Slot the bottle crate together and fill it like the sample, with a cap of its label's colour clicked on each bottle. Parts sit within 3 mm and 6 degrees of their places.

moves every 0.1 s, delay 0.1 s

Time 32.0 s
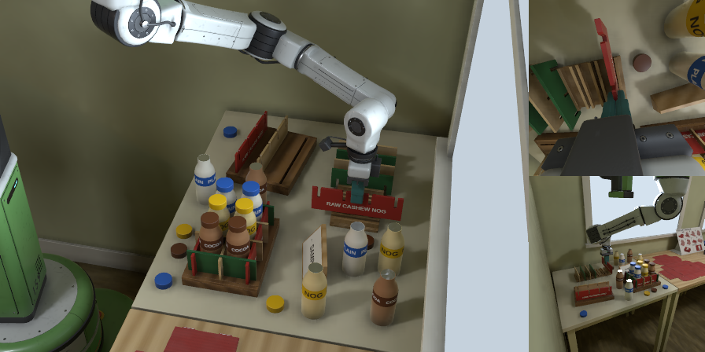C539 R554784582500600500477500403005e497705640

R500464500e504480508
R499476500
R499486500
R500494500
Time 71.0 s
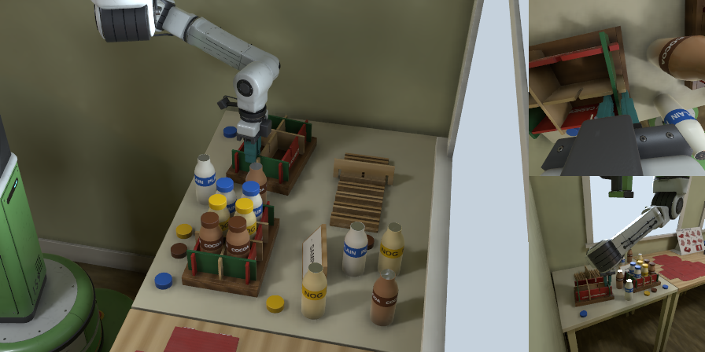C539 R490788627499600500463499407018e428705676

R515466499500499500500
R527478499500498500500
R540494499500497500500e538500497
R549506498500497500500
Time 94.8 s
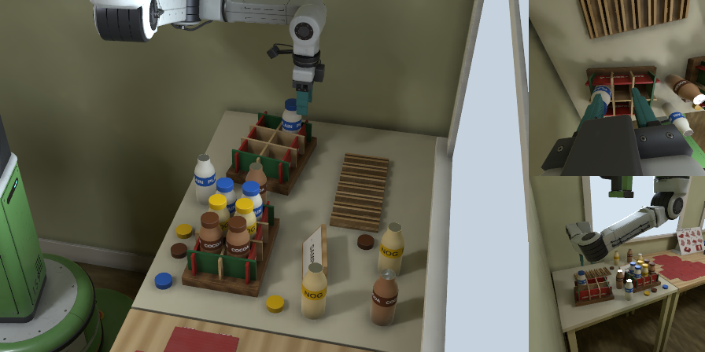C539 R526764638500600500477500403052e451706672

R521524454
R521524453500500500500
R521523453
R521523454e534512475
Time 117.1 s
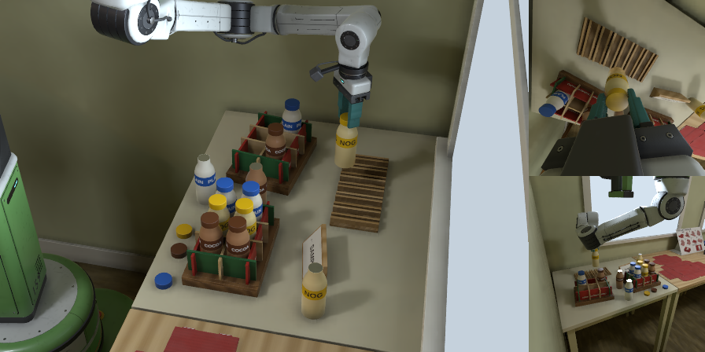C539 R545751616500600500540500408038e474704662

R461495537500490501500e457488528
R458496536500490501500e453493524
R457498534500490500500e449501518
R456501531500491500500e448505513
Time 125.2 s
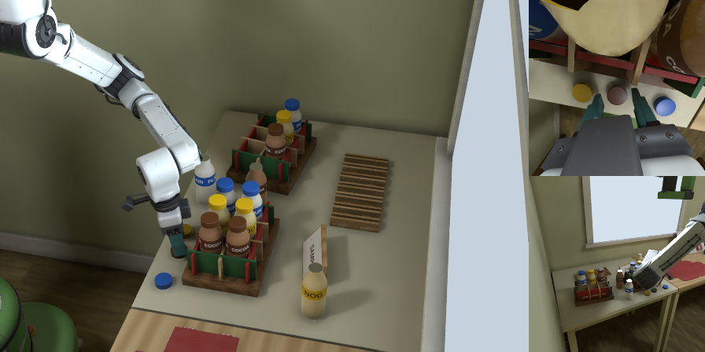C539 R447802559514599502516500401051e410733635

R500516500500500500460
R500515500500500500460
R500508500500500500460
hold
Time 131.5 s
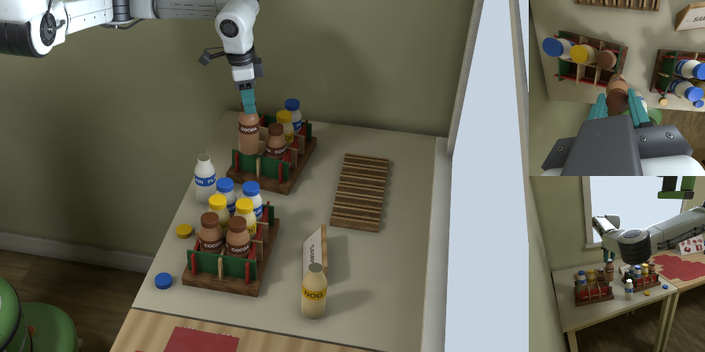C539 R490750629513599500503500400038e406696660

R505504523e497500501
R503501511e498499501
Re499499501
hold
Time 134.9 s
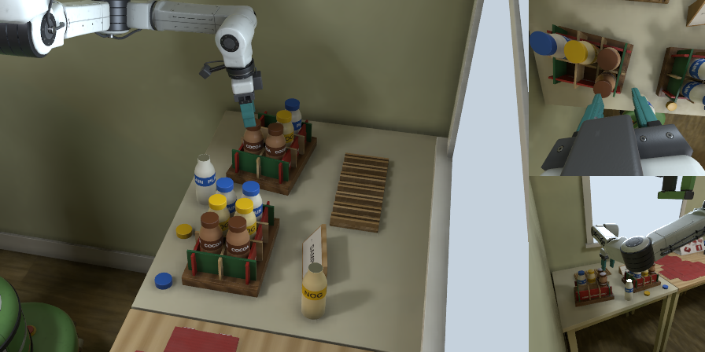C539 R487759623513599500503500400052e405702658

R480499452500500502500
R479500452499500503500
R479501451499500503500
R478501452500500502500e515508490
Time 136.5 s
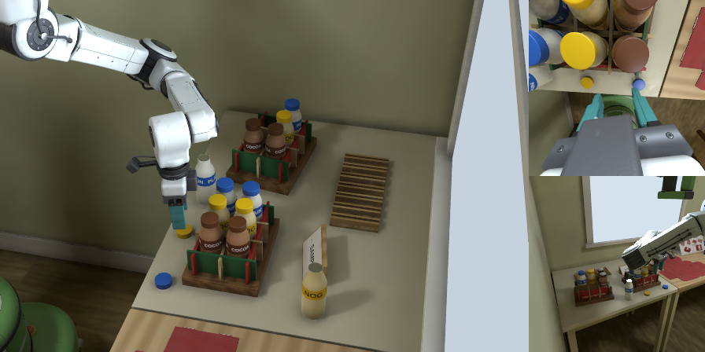C539 R448778548502600500503500400052e431724629

R483544473500500502500e497523478
R484544476e497520478
R486541479e495518481
R490531485
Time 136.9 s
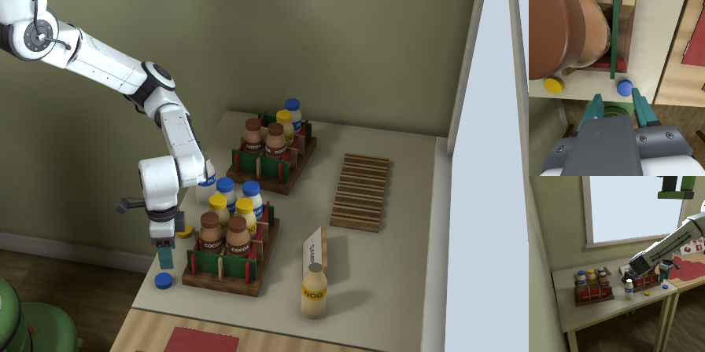C539 R442797537500600500503500400052e429733619

R494520490
R497510495499500500500
hold
hold
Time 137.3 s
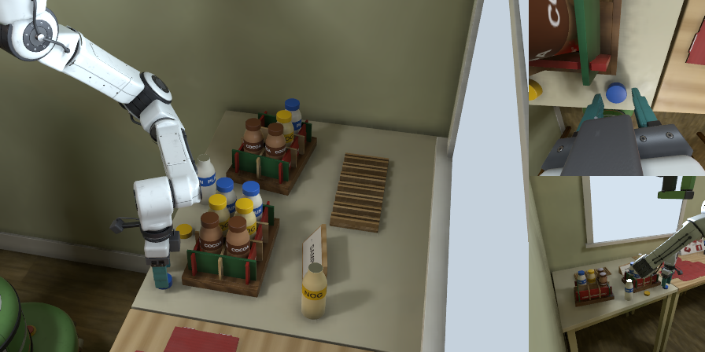C539 R440803534500600500503500400052e428736616

hold
hold
R500508500
R500515500500500500460
R500514500500500500460
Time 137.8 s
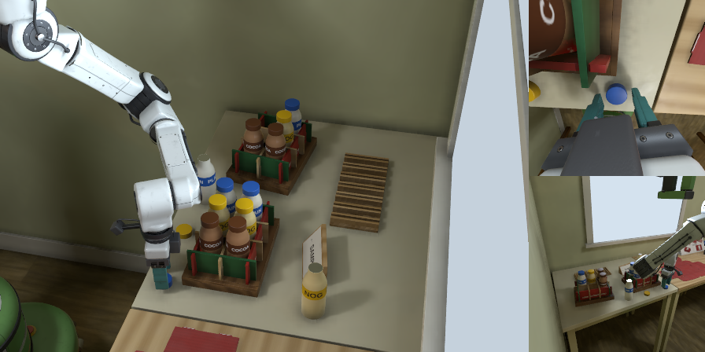C539 R440806534500600500503500400052e427737616

R500508500500500500460
hold
R500500500500500500460
R500499500500500500460
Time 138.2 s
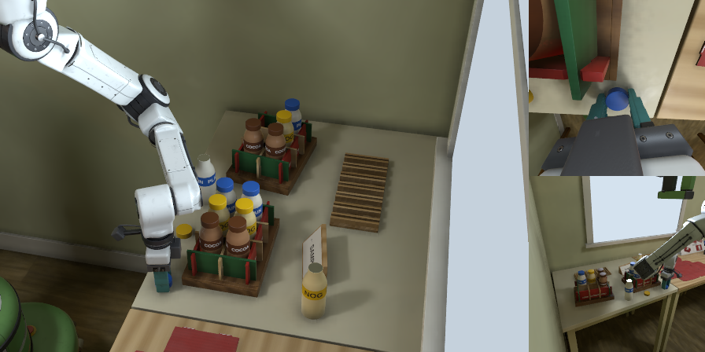C539 R440808534500600500502500400039e427737616

hold
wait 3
R500492500
R500482500
R500468501
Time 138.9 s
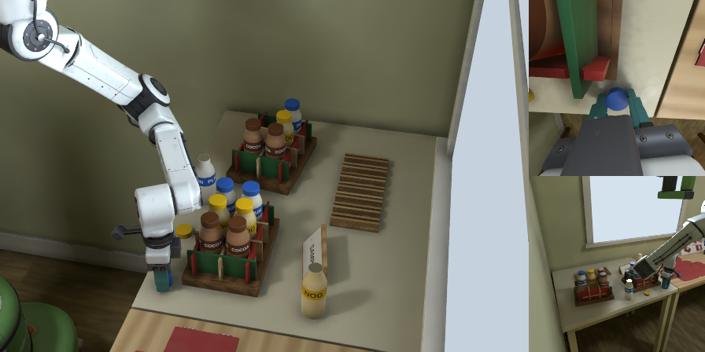C539 R440806534500600500502500400039e427736616

R501457503
R506454510e511484511
R511458520500501501500
R518466533500502501500
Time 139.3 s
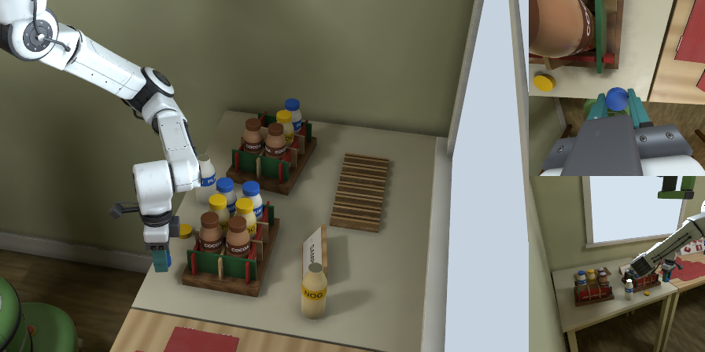C539 R442789537500600499502499400039e431730621

R522474542500502500500
R523481548501502500500
R521485550501503500500
R520487551500503500500
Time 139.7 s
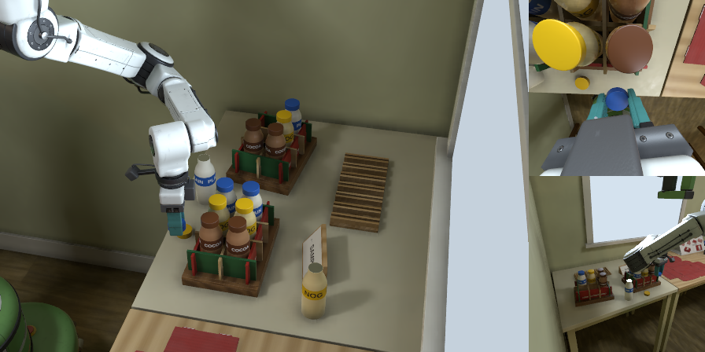C539 R451778555500600500499500400039e426719637

R517488552500502500500e478472535
R514488552500502500500
R512488552500503500500
R510488552500503500500
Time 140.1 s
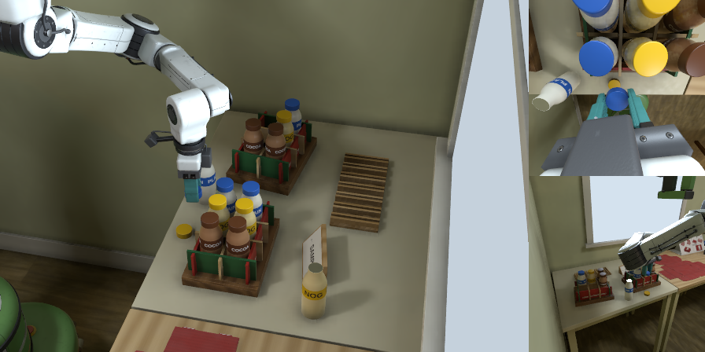C539 R458773577500600500495500400039e416708651

R507488552501502500500
R504489550501502500500
R502491547500502500500e472480517
R500493535500502500500e478484513
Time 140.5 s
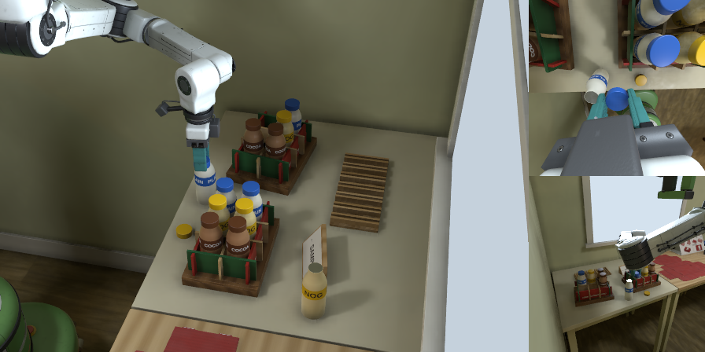C539 R461768599500600500491500400039e403699660

R499495523e486490507
R500498511
R500499504
hold
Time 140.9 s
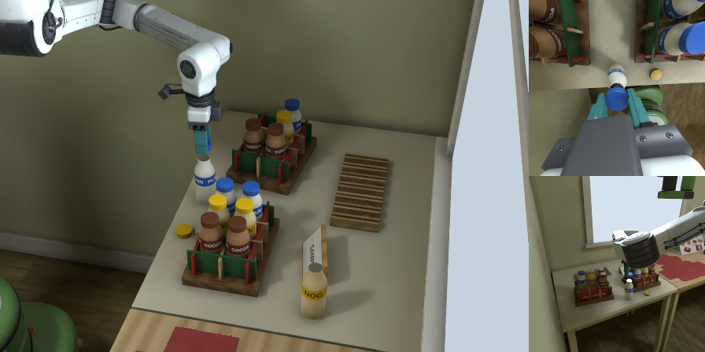C539 R461767608500600500490500401039e399697662

hold
hold
R500512499
R499523499500501499500
R499523499
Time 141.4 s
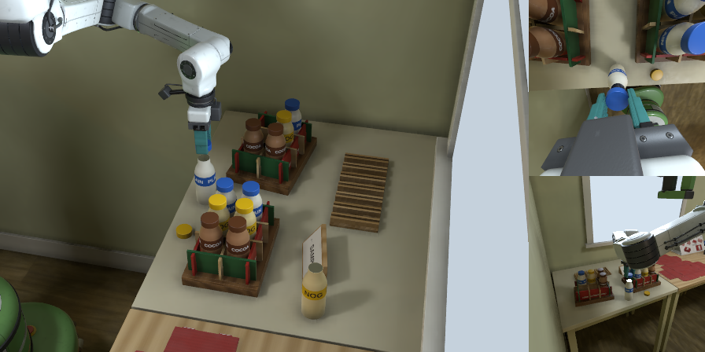C539 R461770608500600500490500401039e399699661

R500517500
R500514500
R500512500
R500510499
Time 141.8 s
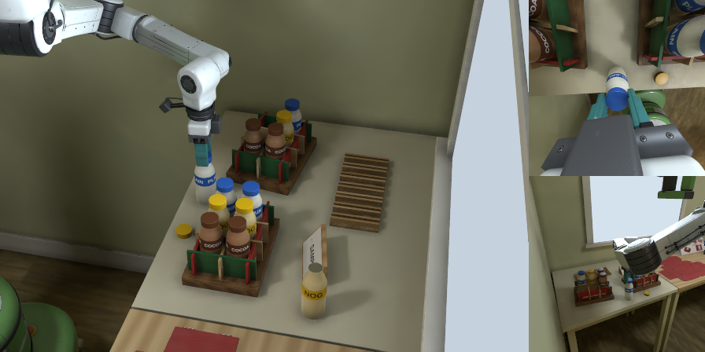C539 R461777608501600500489500401039e398703660

R500512500
hold
hold
hold
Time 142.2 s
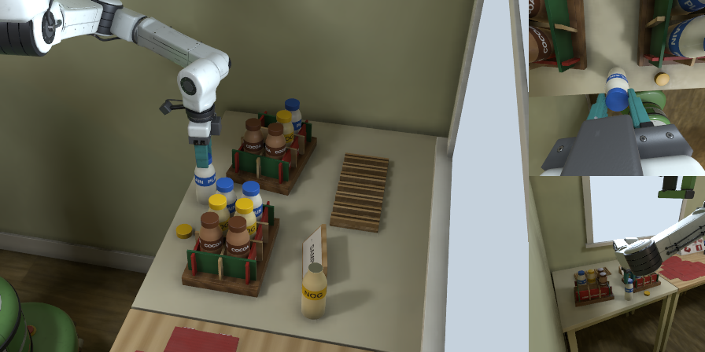C539 R461777608501600500489500401039e398703660

R500504500
R500494500
R500475500e503485505
R500457501e502475509
R500453510e497472510
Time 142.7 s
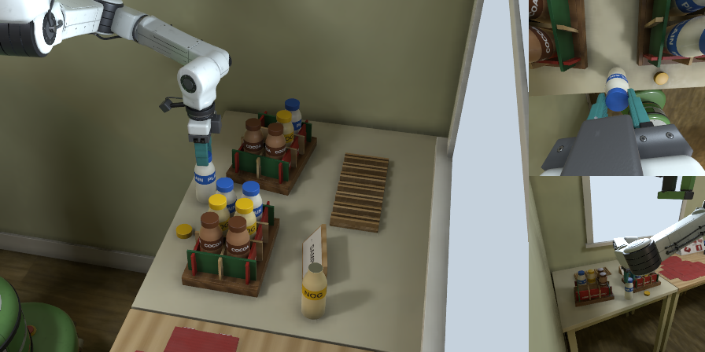C539 R461771608501600500489500401038e399698662

R502458520e491474510
R504467534499501500500e484476509
R507476545500502500500
R512482549500503500500
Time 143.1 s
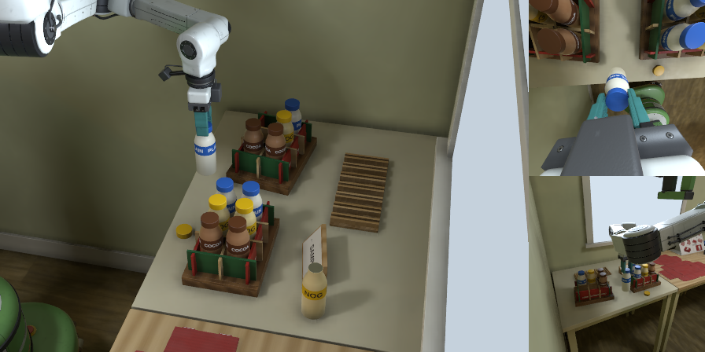C539 R462755619501600499488500401038e393688666

R516485548500503500500
R520488546500503500500
R524492544501502500500e510491500
R529496541501502500500e517491499
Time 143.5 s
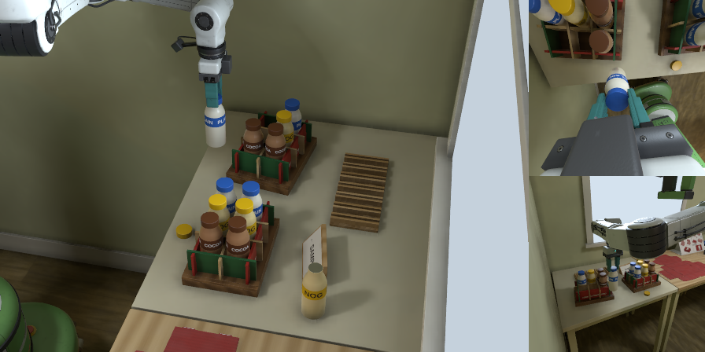C539 R470750639500600499484499401038e393683666

R533498538501503500500e525496496
R538499534500503500500e532498493
R542501531500503500500e535497491
R544504527
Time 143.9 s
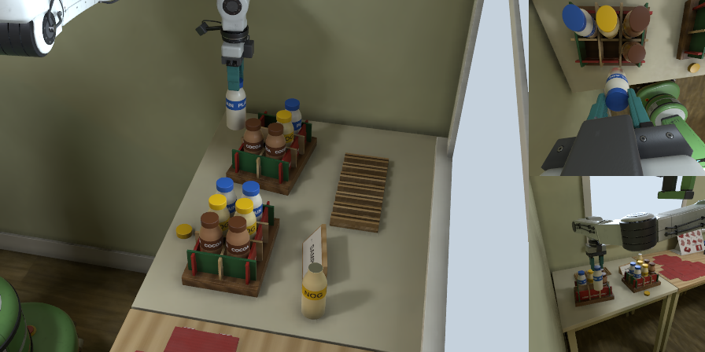C539 R485749654499600499480499402038e405682664

R544504523501502499500
R535503515501502499500
R524502509
R512501504
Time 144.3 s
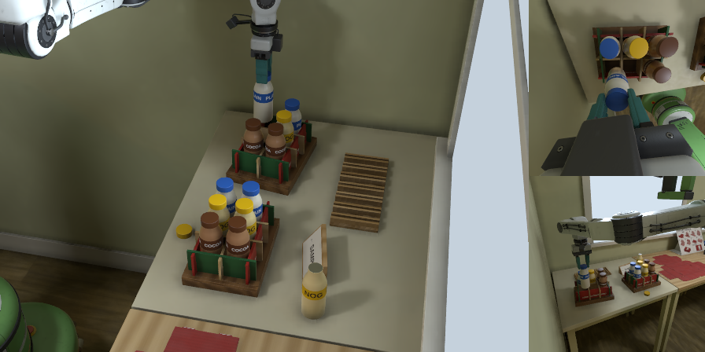C539 R501751663500600499477499403038e420683658

hold
hold
hold
hold
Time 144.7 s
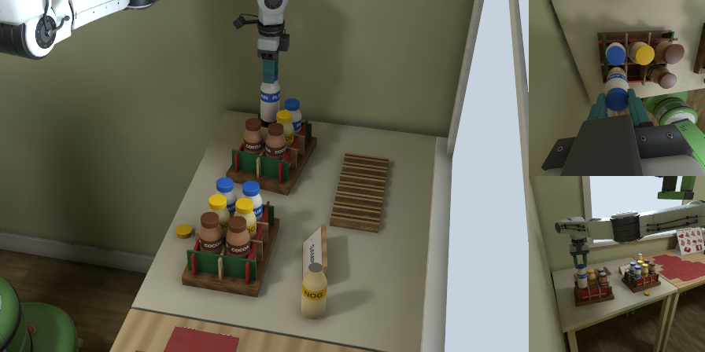C539 R503752664500600500477500403038e421683657

R500507500
R500516499500501499500
R500523499
R500525500e503512496
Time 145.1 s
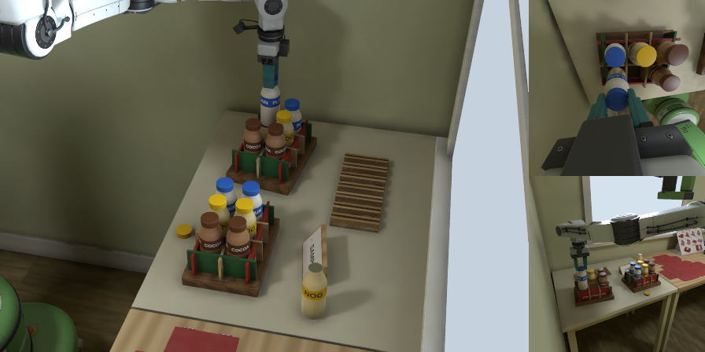C539 R503758663501600500476500403038e421687656

R500528500e505511495
R500528500
R500521500
R500511500
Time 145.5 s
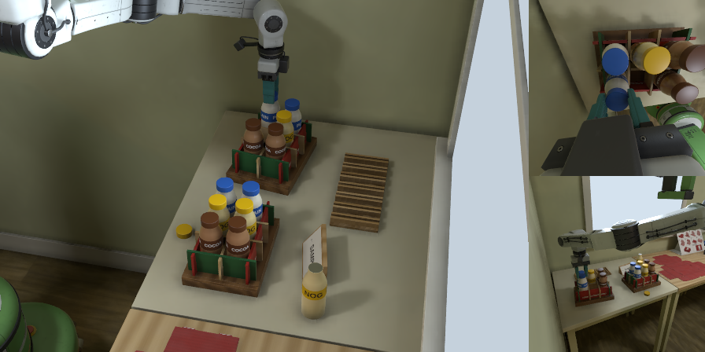C539 R503770663501600500476500403038e422692654

R500504500
hold
hold
R500500500500500500513
hold
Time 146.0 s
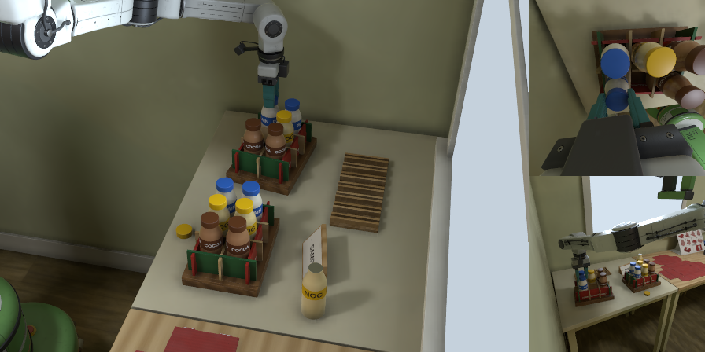C539 R503771664501600500476500403038e423693654

hold
hold
hold
hold
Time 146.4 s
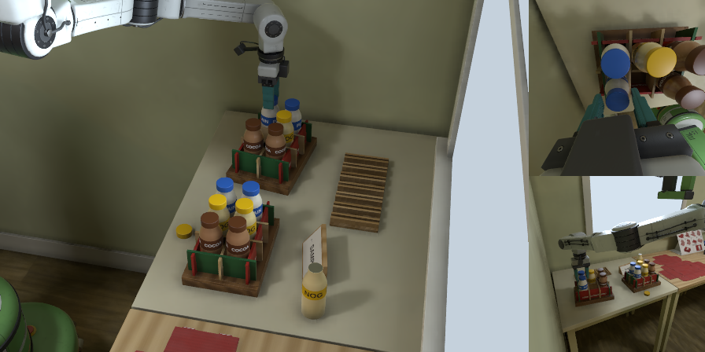C539 R503771664501600500476500403051e423693654

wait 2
R499491499
R498482498
R495473492
R490471484
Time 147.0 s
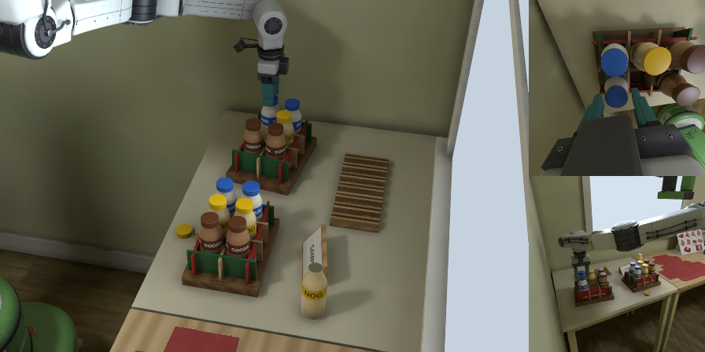C539 R502766663501600500476500403051e421690656

R483478472e481488512
R476489460e479494511
R472498453e479499509
R470502451e480503507
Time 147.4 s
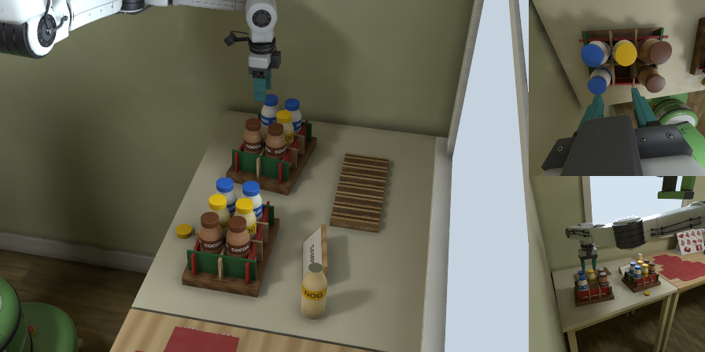C539 R494758649501600500476501403051e412687661

R469504450e486505504
R470505450499500501500e489507502
R471510451e492510500
R471516453e496513498
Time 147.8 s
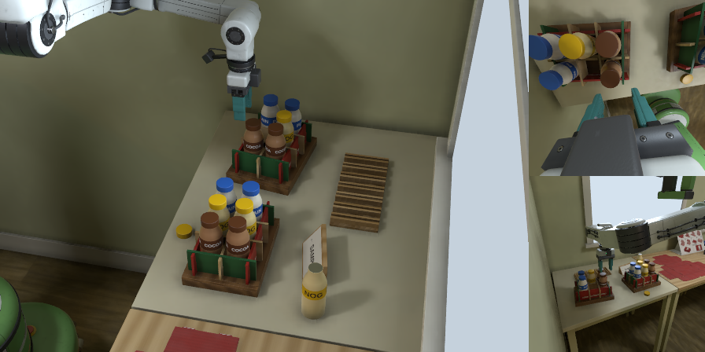C539 R481760629501600500476500403051e406689662

R473522455
R474527457
R475530458
R475531458
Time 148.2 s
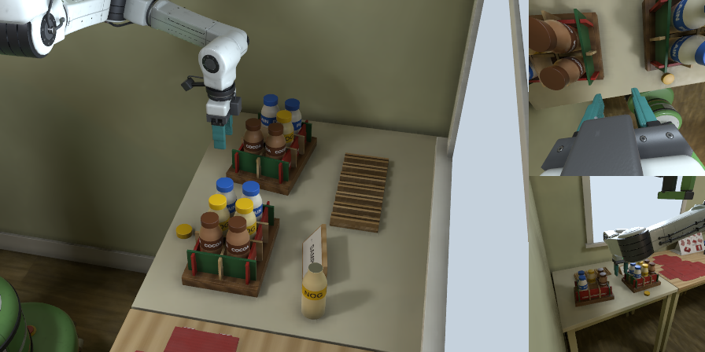C539 R470770610501600500476500403051e405698660

R475532459500500501500e506524488
R475534460e507524487
R476536461
R477537462
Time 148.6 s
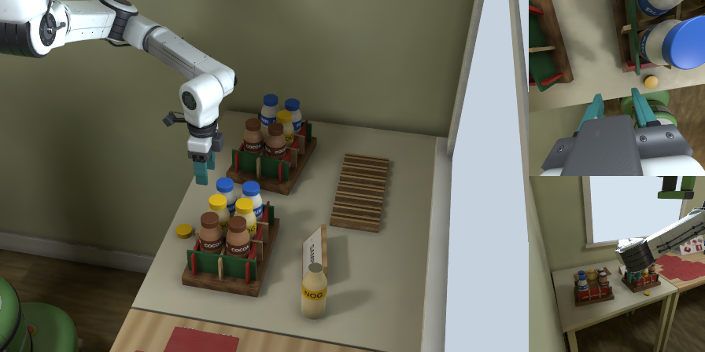C539 R459785593500600500476500403051e408709654

R479536465
R480534468
R485526476
R490516484
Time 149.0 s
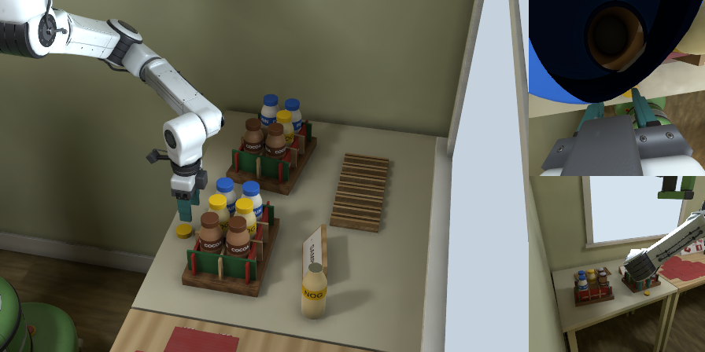C539 R450800578500600500476500403051e409721646

R495508492
hold
hold
hold
